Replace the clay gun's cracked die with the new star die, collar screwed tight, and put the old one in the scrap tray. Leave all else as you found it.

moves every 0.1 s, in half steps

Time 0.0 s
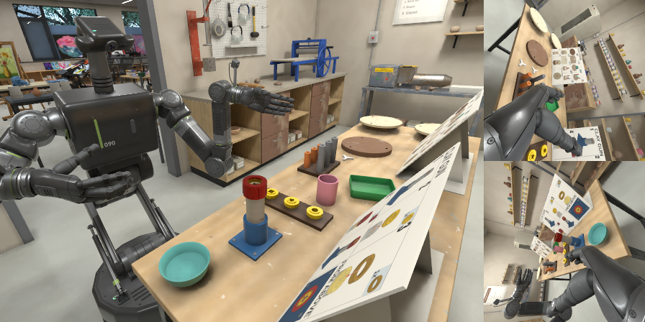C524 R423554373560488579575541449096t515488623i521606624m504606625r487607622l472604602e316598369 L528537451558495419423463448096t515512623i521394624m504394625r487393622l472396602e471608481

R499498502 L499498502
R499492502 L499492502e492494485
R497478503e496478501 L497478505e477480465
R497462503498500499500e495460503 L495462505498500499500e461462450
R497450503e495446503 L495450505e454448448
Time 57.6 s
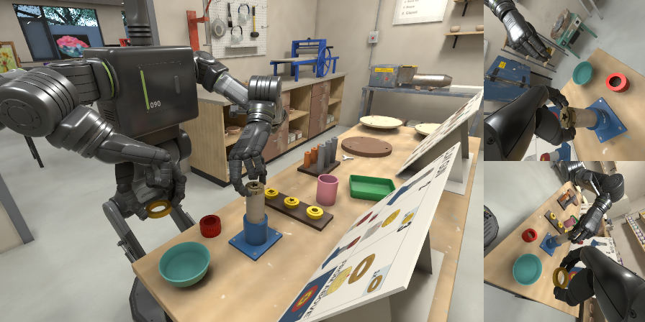C524 R460559338520595477576500565038t515520624i523573625m507572625r490543556l478542551e358514335 L503570370524595480566500575043t515482624i524425625m506423625r490460566l479461560e523556464

Rt502511499m499494498 Lt500496500i500505500m500504500
Lt500496500i500505500m500504500
Lt500501500i500499500m500504500
Lt500499500i500501500m500499500
Lt500493499i499503500m500501500r500500499l500500499
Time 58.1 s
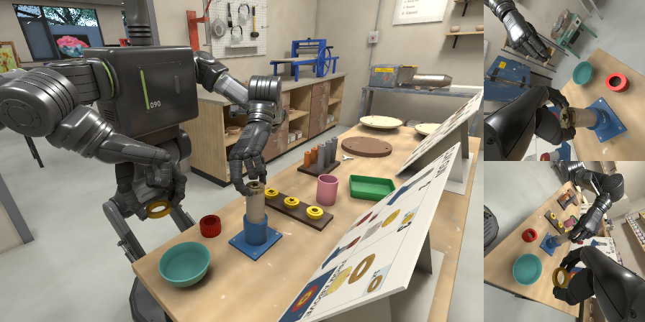C524 R460559338520595477576500565038t517520625i523573625m506572625r490543556l478542551e358514335 L503570370523595480566500575041t515482625i524427626m506426625r490460566l479461560e523556464

Rt500511498 L500494502t501487498i499507499m500503499r500500497l500500497
L500488502t501484497i499508498m500507498
L499478502t501486497r500500497
L503470503t501485497i499509498m500508498r500500497l501499498
L510464508498498500500l501499498
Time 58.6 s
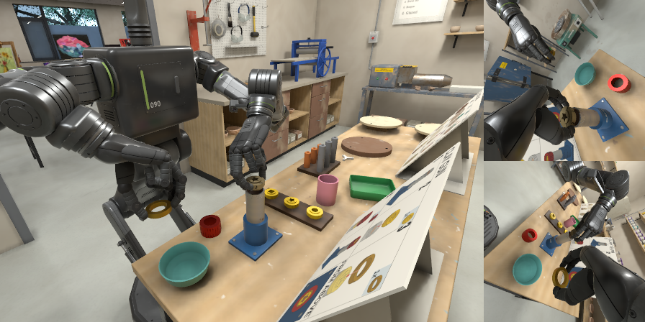C524 R460559338520595477576500565038t516520625i523573625m506572625r490543556l478542551e358514335 L503566370524595479566500575037t515480624i524428625m506427625r490460562l479460556e523554463

Rt499511498 L527464518500492500500r500500497l501499498
L546466528500486500500m500507498r500500497l500500498
L563474536500482500500e518494529
L577486544500478500500r500499497l500500498
L589496550500474498500
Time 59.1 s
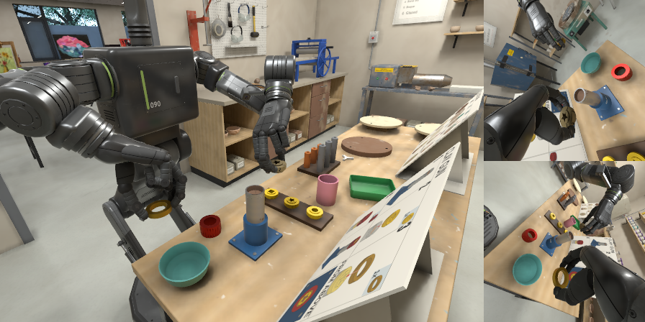C524 R460559338520595477576500565038t515520625i523573625m506572625r490543556l478542551e358514335 L519559378526595483554500584037t515480624i524428625m506427625r491459558l479460553e528552469

L593506551500472498500
L593514551500472500500r499499499l500499499
L591520549500472500500
L591526551500472498500
L591530551500472498500r500498499l500499499
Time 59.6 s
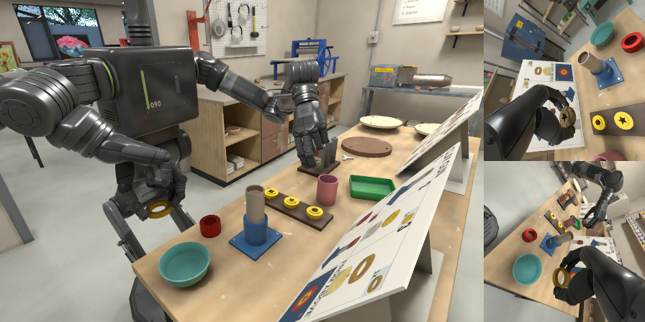C524 R460559338520595477576500565038t515520625i523573625m506572625r490543556l478542551e358514335 L542564390530595490532500595037t515480624i524428625m506427625r490458556l478459552e531553484

L591532551500472500500
L591534549500472500500
L591534549500472498500
L591532549500472498500
L589532550500474500500
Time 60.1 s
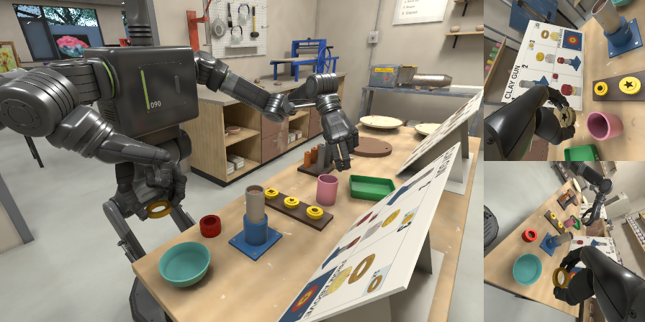C524 R460559338520595477576500565038t515520625i523573625m506572625r490543556l478542551e357514335 L566573403532595498507500600037t515480624i524428625m506427625r490457556l478458551e532555495

L591532551500472500500
L591532549500472498500
L591532549500472498500
L584534547500474498500
L579536544501476498500
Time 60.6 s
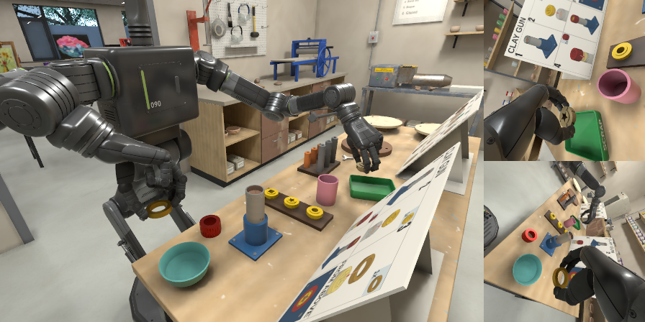C524 R460559338520595477576500565038t515520625i523573625m506572625r490543556l478542551e357514335 L589583415532595505483500599037t515480624i524428625m506427625r490457556l478458551e532555500

L565538535501480498500
L548538527500486498500
L530536519500490498500
L517528510
L507518504500498500500
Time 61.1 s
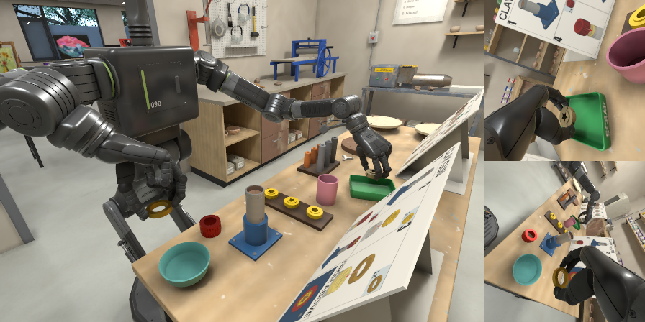C524 R460559338520595477576500565038t515520625i523573625m506572625r490543556l478542551e357514335 L599592421532594509474500596037t515480624i524428625m506427625r490457556l478458551e531556499

L500512502
L499506502
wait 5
L498498500
hold
Ri500495500m501495499
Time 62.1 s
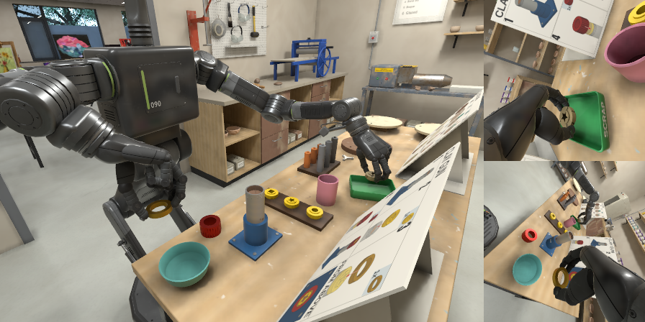C524 R460559338520595477576500565038t515520625i523573625m506572625r490543556l478542551e358514335 L599593421532594509474500596037t515480624i524428625m506427625r490457556l478458551e531557499

hold
hold
hold
L500502500
L500508500498500500500
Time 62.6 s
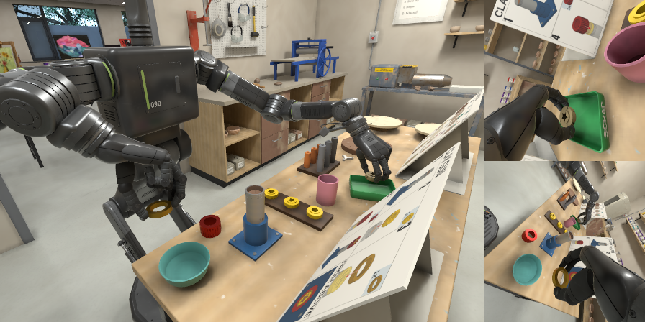C524 R460559338520595477576500565038t515520625i524573626m507572625r490543556l478542551e358514335 L599594420532594509474500596037t515480624i524428625m506427625r490457556l478458551e531557499

L501516498499500502500
L502522500
L502526500
L500528500
L500526500498500500500
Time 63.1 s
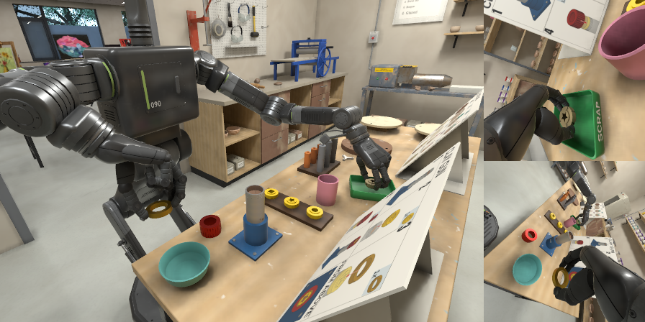C524 R460559338520595477576500565038t515520625i524573626m507572625r490543556l478542551e358514335 L600601420530595509474500596037t515480624i524428625m506427625r490457556l478458551e530558497

L500522500
L500516502
L499512502t501489498i500506499m500505499
L499506502t500496500i500502500m500502500
L499502502t500501500i500499500m500499500
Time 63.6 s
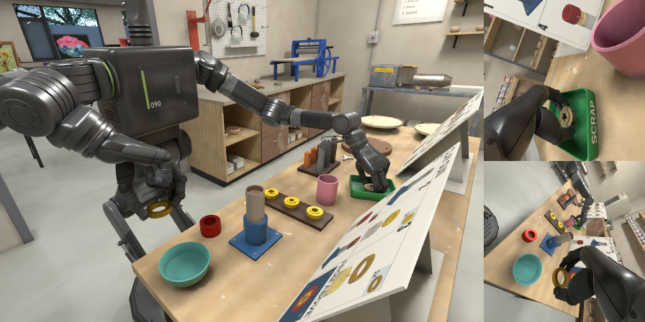C524 R460559338520595477576500565038t515520625i524573626m507572625r490543556l478542551e358514335 L600604420530595508474500596039t515481625i524427625m506427625r490457556l478458551e529560497

Lt500501500m500499500
Lt500501500i500498500m500498500
Rt501512498i499495499 Lt500502500i500497500m500497500
Lt500505500i500493500m500494500r500501501l500501501
Lt500507500i500490500m500493500r500501502l500500503
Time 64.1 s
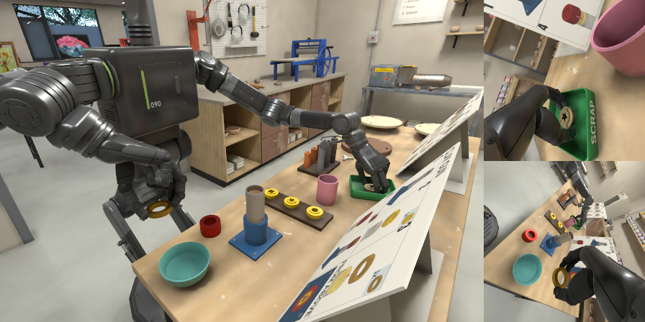C524 R460559338520595477576500565038t515520625i524573626m507572625r490543556l478542551e358514335 L600605420530595508474500596048t515485625i524422625m506421625r490457556l478458551e529560497

Lt500505500i500493500r500502506l500501504
Lt500501500i500499500m500499500r500501504l501503504
L500490502t500502500i500499500m500498500r500503504l501502505
L500482502r500502504l500500503
L499466502i500499500l500500503
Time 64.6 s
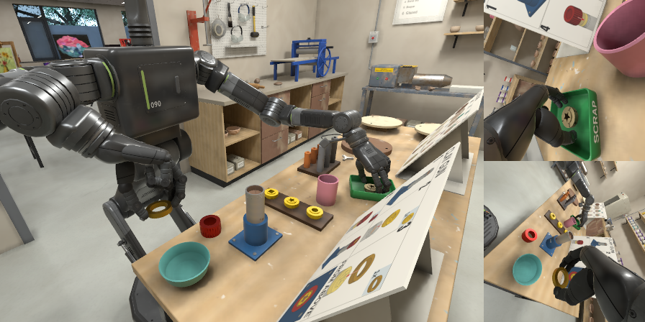C524 R460559338520595477576500565038t515520625i524573626m507572625r490543556l478542551e358514335 L600603420530595508474500596058t515490625i524417625m506417625r490461563l478460558e529559497

L496454501
L494440500500502500500r500499502
Rt502512498 L485436498500504500500
L469438493500510500500
L452442491500514502500
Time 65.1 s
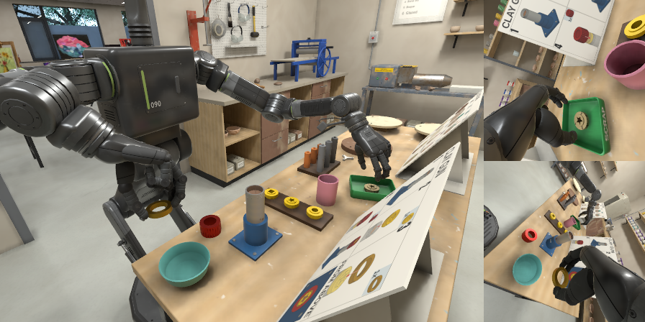C524 R460559338520595477576500565038t516520625i524573626m507572625r490543556l478542551e358514335 L596589419531595507477500597058t515490625i524417625m506417625r490460566l478461559e531556499

L434446486500520502500
L421450483500526500500
L413454481500528500500
L410458479500528502500
L406464478500528502500
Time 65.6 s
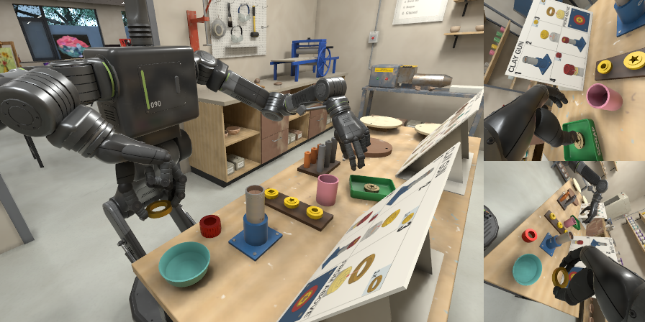C524 R460559338520595477576500565038t516520625i524573626m507572625r490543556l478542551e358514335 L574576413531595500501500600058t515490625i524417625m506417625r490460566l478461559e531555503

L406472478500530502500
L404480479500530502500
L403490477500530502500
L408504478500528500500
L410516479500528500500
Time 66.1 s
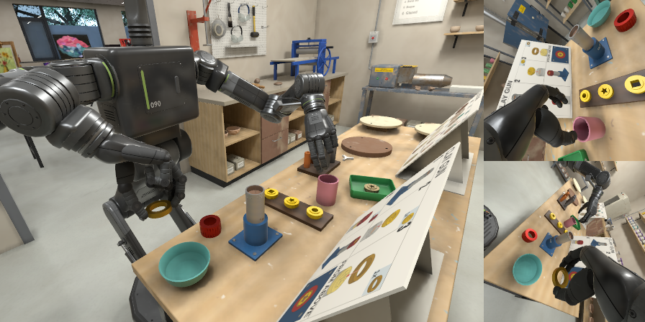C524 R460559338520595477576500565038t516520625i524573626m507572625r490543556l478542551e358514335 L550574407531595492526500596058t515490625i524417625m506417625r490460566l478461559e530557502

L417532480500528502500
L425546482500528502500
L439554487500524502500
L450556490498520500500
L467548494498514500500
